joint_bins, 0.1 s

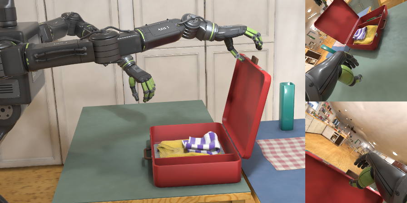R joints 94 4 -84 33 38 -37 53, 822 -77 376, 58 1 -81, 81 0 58, 50, tips 15 15 125, 21 79 126, 4 79 126, -12 80 121, -28 82 109. L joints 104 71 -123 115 78 -30 7, 457 256 145, 8 -1 -100, -75 66 -6, 30, tips 15 -24 124, 21 -69 125, 4 -70 125, -12 -70 122, -28 -72 109. Torso joints 418. Base. Camera 456 -1635 672, 2 96 -28, 100 -4 -5

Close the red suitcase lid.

127 128 128 127 127 129 129 131 128 128 128 128 128 128 128 128 128 128 128 128 128 128 128 128 128 128 128 128 128 128 81 128 128 128 128 128 128 128 128 128 128 128 128 128 128 128 128 128 128 128
